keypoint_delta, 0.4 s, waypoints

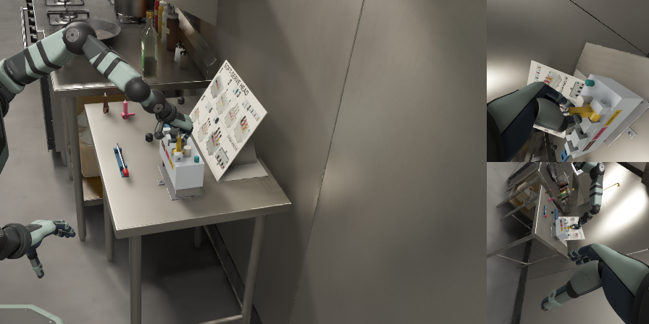R -316 821 823, 32 93 19, 22 -27 94, 81, tips 13 -10 103, 18 89 104, 3 90 105, -11 90 102. L -106 898 1433, -12 94 32, -93 0 -36, 7, tips 12 -24 105, 13 -49 106, 6 -38 53, -9 -36 47. Base. Camera 1954, 6 56 83, 99 -10 0

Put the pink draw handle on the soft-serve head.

R500500500t500500500i500500500r500500500 L500475501484501495514501506t500512499i499485499m500502506r500501504 B500500500
